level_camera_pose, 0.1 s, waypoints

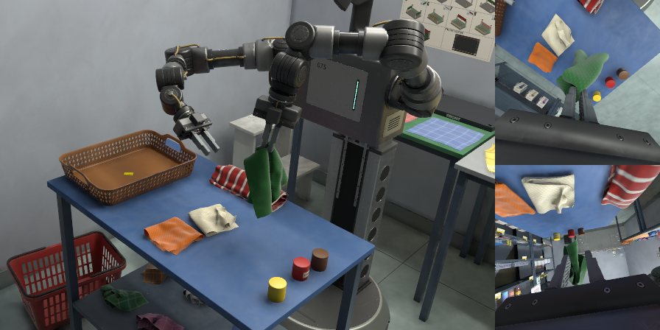R -60 750 1511, 63 48 -61, 68 4 73, 28. L 95 627 1305, -17 98 -6, 93 14 -33, 8. Base. Camera 947, 3 47 88, 100 -7 0
R485687628563548439568504573028 L524657576483598494593514467008 B500500500

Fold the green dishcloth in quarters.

R487688628567538436569500573028 L529651585483598503591517461000
